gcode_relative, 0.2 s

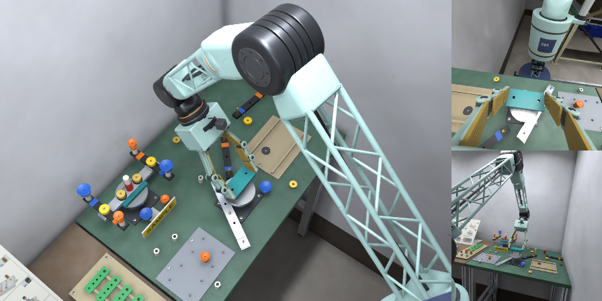R 626 -117 138, -62 0 -78, 0 100 0, 99. Base. Camera 240 432 1312, 34 -43 -84, -80 -60 -1

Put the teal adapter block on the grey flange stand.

G91 G1 X0.3 Y0.0 Z-4.5 A0.0 B0.0 C0.0 S88.2
